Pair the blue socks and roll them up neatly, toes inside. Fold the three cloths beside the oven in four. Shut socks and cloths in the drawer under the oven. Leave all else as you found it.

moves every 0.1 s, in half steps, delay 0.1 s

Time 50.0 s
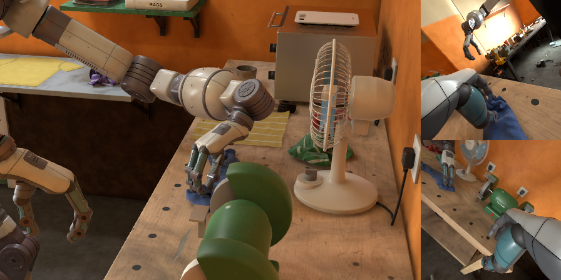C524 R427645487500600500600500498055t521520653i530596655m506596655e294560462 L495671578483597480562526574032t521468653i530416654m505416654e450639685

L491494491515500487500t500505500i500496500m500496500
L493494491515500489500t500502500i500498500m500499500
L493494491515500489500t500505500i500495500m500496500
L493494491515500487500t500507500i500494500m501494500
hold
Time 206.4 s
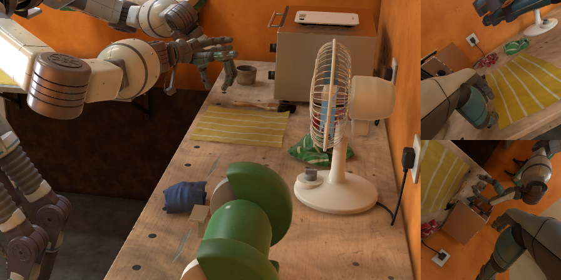C524 R516618680600504500500495600119t521486652i530630653m506630655e423598549 L505660731504600499402504519034t521469653i530415654m506415655e417627833

R514548479563544561500e520516524
R504552482561544557500e520516524
R495554486557544555500e520516524
R489552489553544552500e518514525
R481550490546546548500e516514525
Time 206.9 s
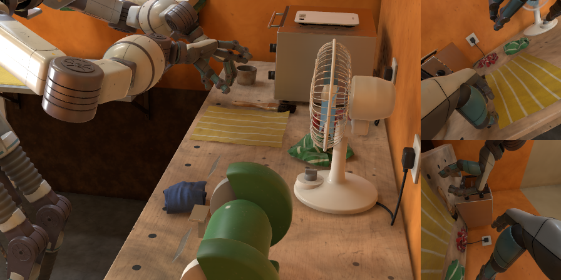C524 R517634675577562482552457573119t521486652i530630653m506630655e428602555 L505660731503600499402504519034t521469653i530415654m506415655e417627833

R475546492542544545500e516512525
R471544494538542541500e516512523
R468542497531542537500e516512521
R466534499527540534500e516510525
R468530499523538530500e514508519
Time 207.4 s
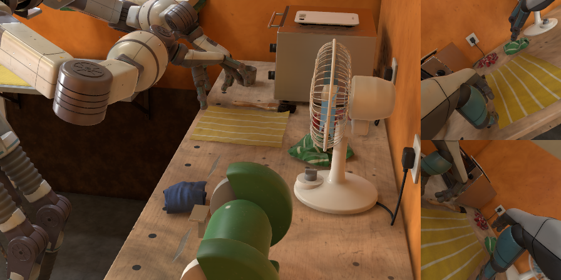C524 R508648673539591487589465528119t521486652i530630653m506630655e432606561 L505660730504600499402504519034t521469653i530415654m506415655e417627833

R468528499518534529500e511508517
R468522497516532525500e509508515
R470518497514528521500e507506513
R472516498510524519500e509506513
R476512500507520515500e509504513
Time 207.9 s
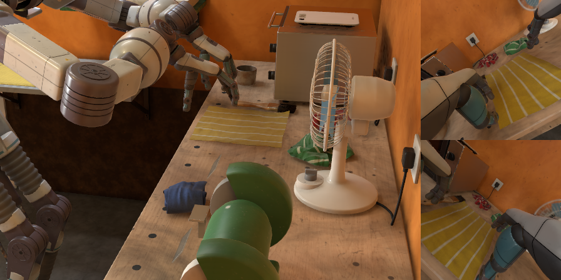C524 R499655673514599496599486495119t521486652i530630653m506630655e434608565 L505660730503600499402504519034t521469653i530415654m506415655e417627833

R480510502505518514500e507504511
R486506499503514510500e505502510
R490504499503510506500e504500506
R492504499500506504500
hold
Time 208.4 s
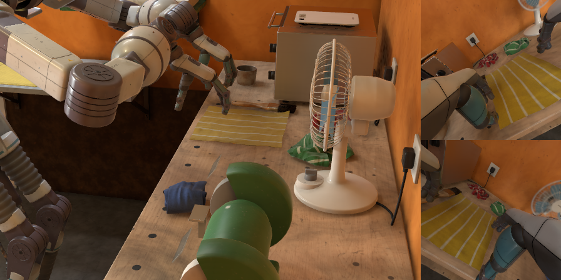C524 R494657673504600500598496481119t521486652i530630653m506630655e435609566 L505660731503600499402504519034t521469653i530415654m506415655e417627833

hold
hold
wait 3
R500500502
hold
hold
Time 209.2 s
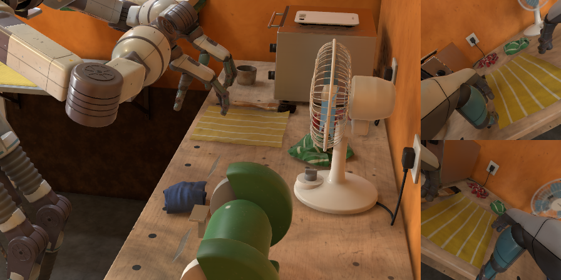C524 R493657673504600499598496481119t521486652i530630653m506630655e435609567 L505660731504600499402504519034t521469653i530415654m506415655e417627833

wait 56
R500502500t500506502i500494502m500498500
R500504500t500510502i500490502m500495500
R500506500t500512501i500488501m500492500
R500508500t500511500i500490500m500490500
R500510500t500509499i500491499m500490500
R500510500t500509500i500491500m500490500
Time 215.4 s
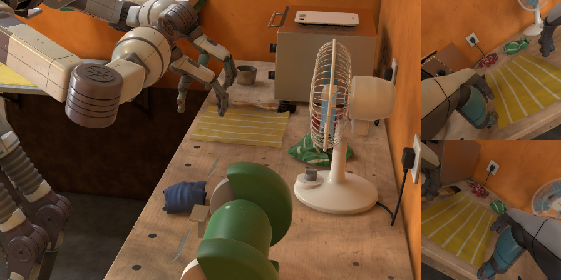C524 R493659673504600499598496481096t522501654i530615655m506620655e435610567 L505660731503600499402504519034t521469653i530415654m506415655e417627833

R500512500t500510500i500490500m500489500
R500512500t500511500i500490500m500489500
R500514500t500510500i500489500m500489500
R500514500t500509500i500490500m500490500
R500514500t500509500i500489500m500490500
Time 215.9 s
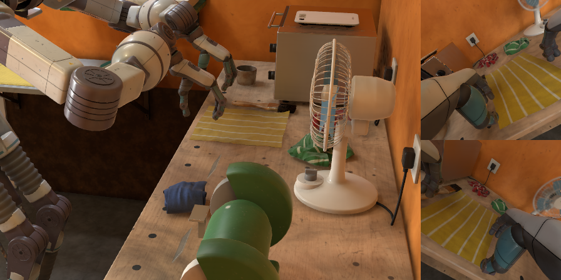C524 R494662673504600499598496481063t522517653i530598655m506602655e434612567 L505660731504600499402504519034t521469653i530415654m506415655e417627833

R500514500t500509500i500489500m500489500
R500516500t500509500i500494500m500489500 L500504500
R500516500t500507500i500496500m500495500 L500508500
R502516500t500503500m500495500 L500512500
R502516500t500499500i500498500m500499500e498500498 L500514500
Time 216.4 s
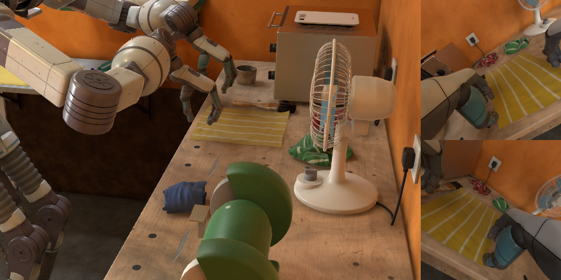C524 R494666673504600499598496481037t522529653i530586655m506588655e433614567 L505661730503600499402504519034t521469653i530415654m506415655e417627833

R500516500t500503499i500496499m500497499 L500516500
R500514500t500501500i500499500m500499500 L500518500
R500518500t500502500i500499500 L500522500
R500516498i500502500 L500520500
R500516498 L500520502
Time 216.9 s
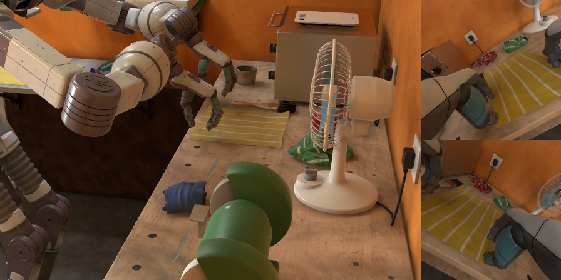C524 R494670673504600499598496481033t522531653i530584655m506586655e433615567 L506666730503600499402503519034t521469653i530415654m506415655e415629832

R500514500 L500522502
R500514500 L500524500
R502514500 L500524500
R502514500 L500522500
R500512500 L500520500
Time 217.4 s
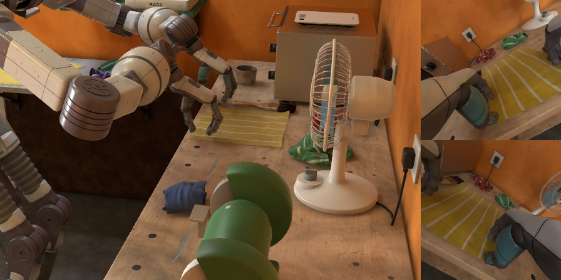C524 R494674673504600499598496481034t522531653i530585654m506586655e432618567 L506672731503600499402503519034t521469653i530415654m506415655e414631832

R500510500 L500520500
R500510500 L500518500
R500510500 L500516500
R500508500 L500514500
R502506500 L500512500
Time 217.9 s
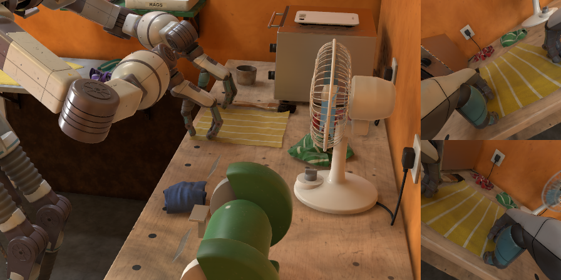C524 R494677673504600499598496481034t522531653i530585654m506586655e431619568 L506677731503600499402503519034t521469653i530415654m506415655e412633832

R500506500e502496498 L500510500
hold
hold
Rt500499500
hold
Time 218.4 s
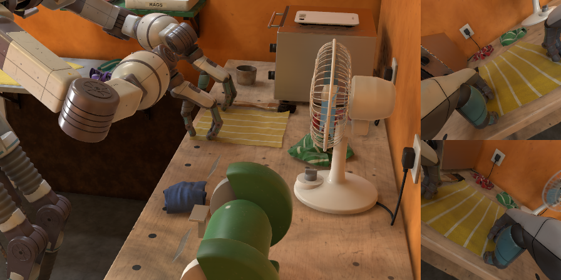C524 R494678673503600499598496481034t521531653i530585654m506586655e432618568 L505678731503600499402503519034t521469653i530415654m506415655e412633832

R502506500500500500500t500501500i500499500m500498500 Lt500499500m500502500
R504504500m500499500 L504504500m500501500
R506504497t500505499i500497499m500498499 L506504499t500495499i500502499m500502499
R506504497t501507499i500496499m500498499 L508504499t500497500i500502500m500503500
R506504499t500505500i500498500 L508504499t500496500i500503500m500505500
R506502499t500504500i500498500 L506502499i500502501
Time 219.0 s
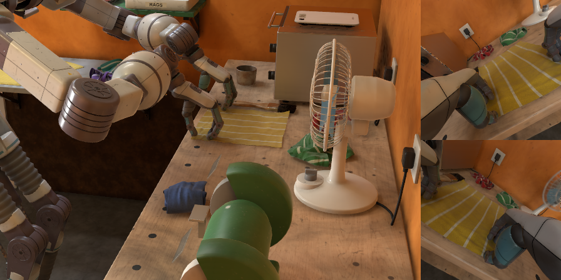C524 R495678673503600499598497481026t522536652i530582654m506583654e432618568 L506678731503600499402503519028t521466653i530417654m506419654e413633831

R506502499t500501500i500499500 L506504499t500497500i500503500m500504500
R508502499t500503499i500498500m500498500 L508504499t500497500i500504500m500503500
R508502499t500501499i500499500 L508504499t500496500i500504500m500504500
R506502497t500499501i500500501m500499501 L506504499t500496500i500504500m500504500
R506502497t500502502i500497501m500496501 L506504499t500496500i500504500m500504500
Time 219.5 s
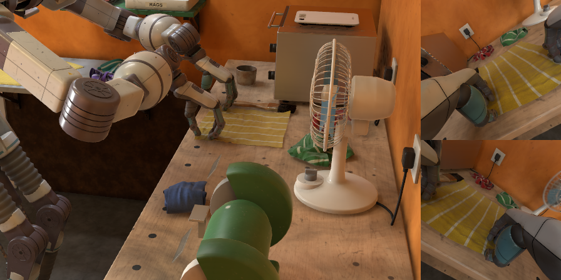C524 R496678672503600499598497481021t522539652i530580654m506581654e432618568 L508678730503600499402503519019t521462653i530422654m506425654e414634830

R506502499t499506501i500493500m500493500 L506504499t500496500i500504500m500504500
R506504499t499504500i500495500m500495500 L506504499t500496500i500504500m500504500e504494502
R508504497t500506500i500495500m500495500 L506504499t500496500i500504500m500505500e504494502
R508504497t500505500i500495500m499495500 L508504499t500496500i500505500m500505500e502500498
Rt500505500i500495500m499495500 Lt500496500i500505500m500505500
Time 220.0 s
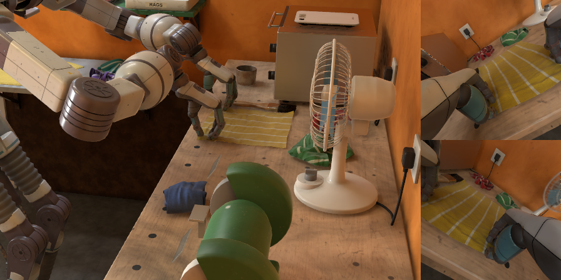C524 R498677672503600499598497481010t521543654i530573655m506574655e432618568 L509678730503600499402503519007t521457653i530429655m506432655e415633830

Rt500506500i500494500m500495500 Lt500495500i500505500m500505500
Rt500506500i500495500m500495500 Lt500495500i500505500m500505500
Rt500506500i500494500m500495500 Lt500495500i500505500m500504500
Rt500507500i500494500m500495500 Lt500495500i500505500
Rt500506499i500494499m500494500 Lt500494500i500505499
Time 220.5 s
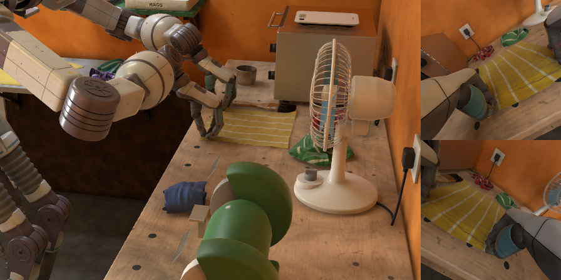C524 R498677672503600499598497481000t521550654i530566656m506565655e432618568 L509678730503600499402503519000t521452654i530435655m506439655e415633830

Rt500507498m500498499 L502504502t500493500
Rt501511496i499492497m500497498 Lt500493498i499505498m500502499
Rt501512496i499491497 Lt501489496i499508497m500503498
Lt501489496
hold
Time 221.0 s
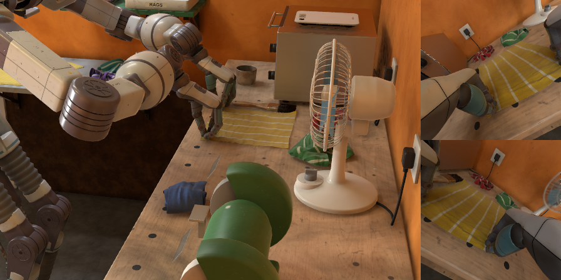C524 R498677672503600499598496481000t521551654i530564655m505561654e432618568 L509678730503600499402503519000t521451654i530439654m506441654e415633830

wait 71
R500502500 L502504502
R500496500 L502496502
R502490500 L502490502
R504490500t501507498i500495498m500501500 L504490500t501492497i500502499m500498500
R504496500500500502500t501504499i500497499 L504496500500500502500t501494498i499500500
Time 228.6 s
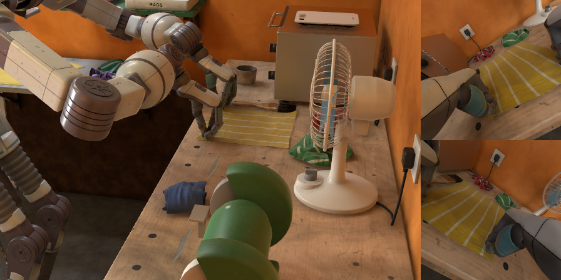C524 R499676672504600499598496481000t521551654i530563655m505562654e432617568 L510676730504600499402504519000t521451654i530439654m506440654e415633830

R504500498t501498499i500506501m500505501 L506500499t501500499i500494501m500493501
R506500497500500502500t501502499i500502500m500502501 L506500499500500502500t501497499i500498500m500497500
R508500499t501500499i500507501m500504500 L506502497t501500499i500494500m500495500
R508500499500500502500t501502499i500503500m501500500 L506500497500500502500t501498499i500494501m500499500
R506502499t501499499i500506500m500503500 L506500499t501502500i500492501m500496501
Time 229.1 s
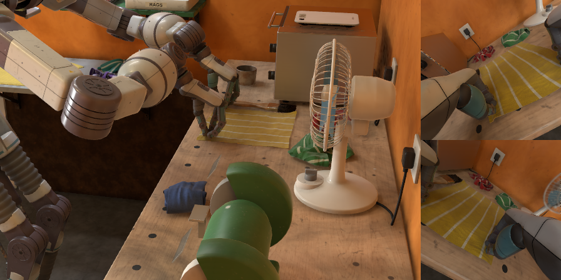C524 R500676672502600499598498481000t520548654i530564655m506566654e433617568 L511676730501600499402502519000t521451653i530433655m506434654e417634829

R506500499502500502500t501502499i500506501m500500501 L506500499500500502500t500501500i500499499m500498500
R506500499t501498500i500508501m500503500 L506500499t500504500i500498499m500495500
R506500497500500502500t500499500i500501499m500501500 L506498499502500502500t500501500i500501499m500499500
R506500497t500496500i500502498m500505499 L506500499t500504500i500496500m500497500
R508500499500500502500t500499500i500499499m500501500 L506500497500500502500t500502500i500498500m500499500
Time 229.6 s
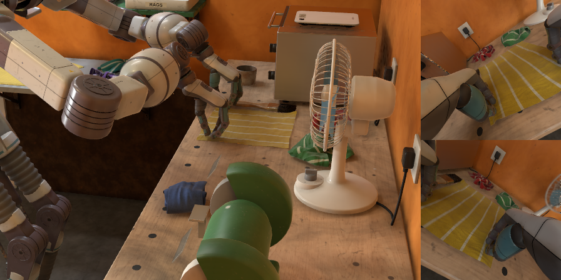C524 R502676671500600500598500481002t521547653i530569654m506569654e433617568 L513676730500600500402500519004t521454653i530430655m506430654e419634827

R508500499t500496500i500504500m500504500 L506500497t500505500i500495500m500495500
R506500499500500502500t500498500i500502500m500502500 L506500499500500502500t500501500i500499500m500498500
R506500497t500495500i500505500m500505500e504492500 L506500499t500504500i500496500m500496500
R506500497500500502500t500498500i500501500m500502500 L508500499500500502500t501501500i500499500m500499500
R508500497t500496500i500504500m500504500 L506500499t501505500i500495500m500496500
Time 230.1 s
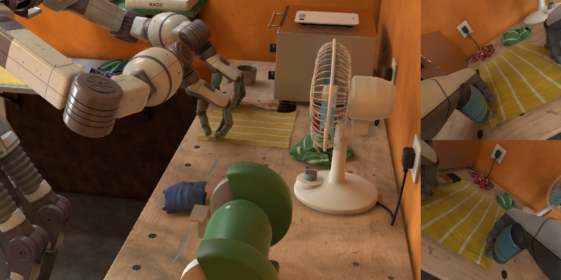C524 R503676671498600500598502481012t521542653i530574654m506574654e434615569 L515676729498600500402498519014t521459653i530425655m506425654e420634826

R506500499t500494500i500506500m500506500 L506500497t500507500i500493500m500493500
R504500500t500491500i500510500m500509500 Lt500510500i500490500m500490500
Rt501489500i500511500m500510500 Lt500511500i500490500m500489500
Rt501489500i500510500m500510500 Lt500509500i500491500m500491500
hold
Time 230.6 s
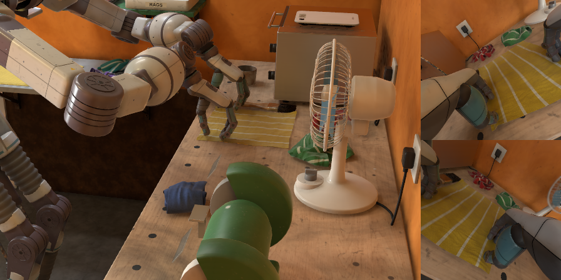C524 R504676671498600500598502481037t522529653i530587654m506587654e434615569 L515676729498600500402498519040t521472653i530412655m506411654e421635825

Rt500496500
Ri500501500
R496500500 L498502500
R494502501 L496502502
R492502501 L494504503
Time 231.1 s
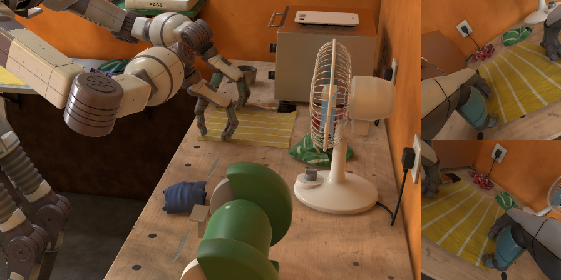C524 R504676671498600500598502481044t521525653i530590654m506590654e434616569 L515676729498600500402498519045t521474653i530409655m506409654e420635826

R492504503 L496506500
R492506503 L496508500
R494508503 L498508500
R496508500 L500508500
R498508500 L500506500
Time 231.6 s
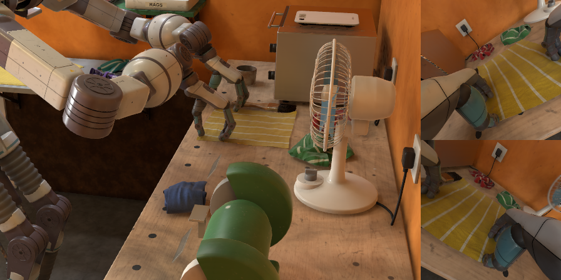C524 R502677671498600500598502481044t521525653i530590654m506590654e433617569 L514678729498600500402498519045t521474653i530409654m506409654e420635826

hold
R498504500500500502500
L500504500500500502500
hold
Rm500501500
Rt500502500i500499500m500499500 Lt500498500i500501500m500501500
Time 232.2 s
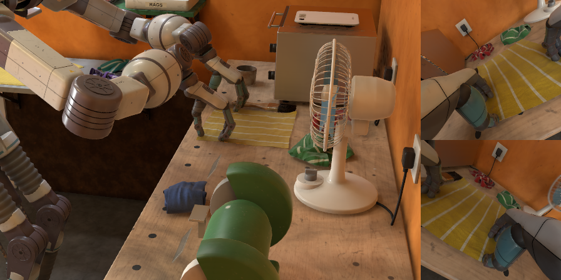C524 R502678671498600500598502481044t522526653i530591654m506590654e433617569 L514678729498600500402498519045t521474653i530409654m506409654e420635826

R498504500m500500501 L498504500t500496500
R496504500t500505499i500497500m500499500 L496504500t501493499i500503500
R494504501t500502500i500498500m500498500 L494504501t501491498i500505499m500502499
R494504501t500504500i500496500m500495500 L494504503t501492498i500506499m500503499
R494504501i500496500 L494504503
R494504501t500503500i500496500m500495500 L494504503t500500501i500501500m500501500
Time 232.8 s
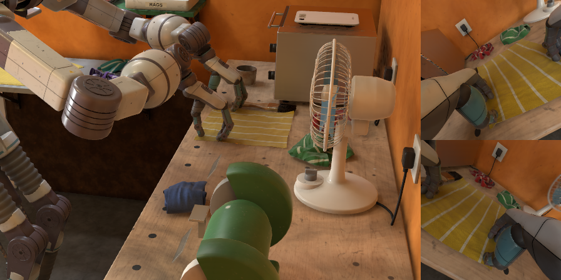C524 R501678672498600500598502481035t522531653i530586654m506586654e433617569 L513678729498600500402498519030t522463651i530415654m506412653e419635827

R494504503t500503500i500496500m500496500 Lt499506502i500498501m500499501
R494504503t500503500i500496500m500495500 L496502500t499503502i500501501m500502501
R494504503t499503500i500496500m500496500 L494504501t499499501i500502501m500506501
R494504501t499503500i500496500m500496500 L494504501t500496500i500504500m500505500
R494504501t500503500i500496500m500497500 L494504503t500495500i500505500m500505500
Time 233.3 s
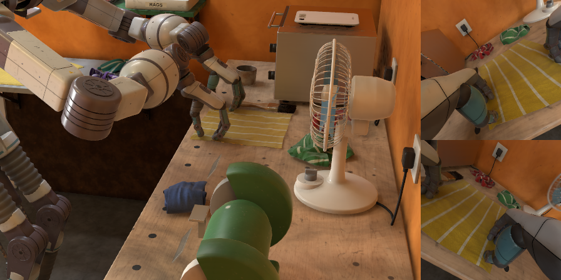C524 R499678672498600500598502481025t521535653i530580654m506579654e432618568 L512678730498600500402498519028t521465653i530416655m506417654e418635827

R494504501t500504500i500497500 L494504503i500505500m500505500
Rt500502500i500499500 Li500505500
Rt500505499i500497499m500498499 Li500501500m501500500
Rt500501500i500499500m500499500 Lt500494498i500503499m500501499
Rt500502500i500499500 Lt500491497i500505498m500502499
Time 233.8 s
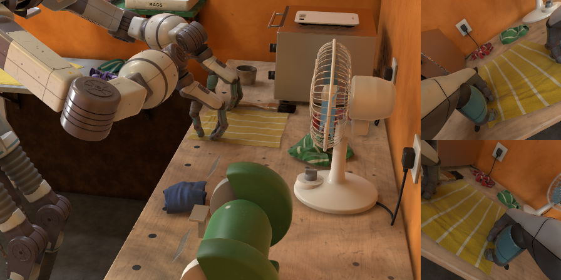C524 R499678672498600500598502481016t522540653i530577654m506577654e432618568 L511678730498600500402498519019t522460653i530422654m506421654e418634828

Rt500504499i500498500m500499500 Lt501491498i500505499
Rt500499500i500501500m500501500
Ri500501501m500501501 L500502500t500498500m500501500
Rt500497501 Li500501500m500501500
Rm500501501 Lt500501500
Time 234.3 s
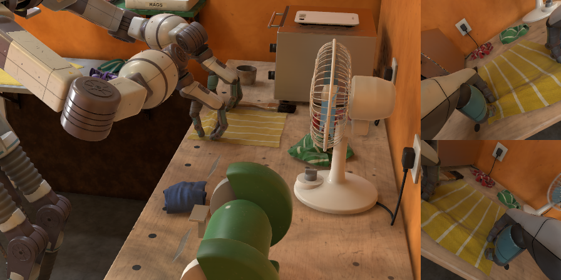C524 R499678672498600500598502481017t521539653i530576655m506577655e432618568 L511678730497600500402497519007t522452651i530426653m506424653e418634828

Ri500502500 Lt500502501i500499501m500500501
R500504502500500502500t500498500i501504500m500503500 Lt499504501i500498501
R500504502503500508500m500504500e504492500
R498502500503500512500t500498500i500505501m500504500 Lt500503501
R498502500501500510500t500497500i500506501m500505501 Lt500502501
R496504502i500506501m500505501
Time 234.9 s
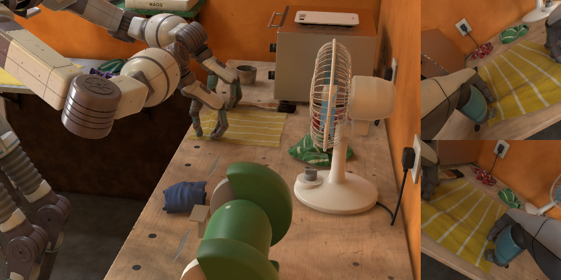C524 R498677672492600501598508481024t521536653i530581655m506581654e433616568 L511678730497600500402498519012t522457653i530426654m506424654e418634828

R496504500t500496500i500507500m500505500
R496506500t500498500
R496506500t500495500i500508500m500506500
R496504500t500497500i500506501m500504500 Lt500501500
R496504500t500495500i500508501m500506500
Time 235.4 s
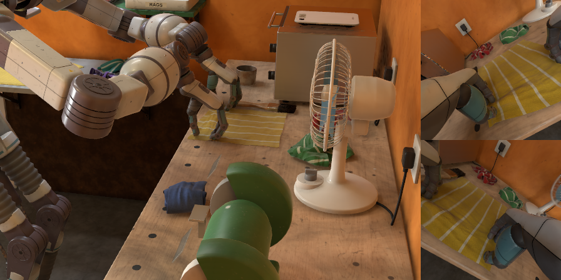C524 R496677672492600501598508481036t521531653i530587654m506588654e433617568 L511678730497600500402497519012t522457653i530426654m506424654e418634828

R496504500
R496504500t500495500i500509500m500506500
R496506500500500498500i500509500
R496508500499500488500
R496510500497500484500i500504501m501501501
